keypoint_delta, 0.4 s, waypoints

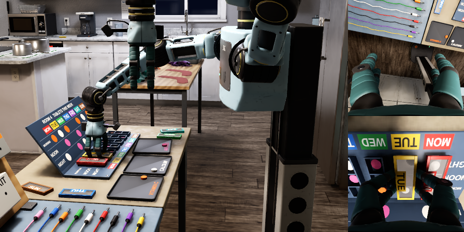R -287 540 1446, -1 100 1, -13 1 -99, 34, tips 19 -26 130, 19 25 130, -19 24 130, -19 -26 130. L -73 172 961, 0 100 0, -4 0 100, 112, tips 19 66 131, 19 -66 131, -19 -66 131, -19 66 131. Base. Camera 572, 0 26 96, 100 1 0

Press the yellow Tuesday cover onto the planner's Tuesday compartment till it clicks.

R498498501501500484504499513t500520494i500469487m500470487r500531488 L496501501500500499500499499 B500500500
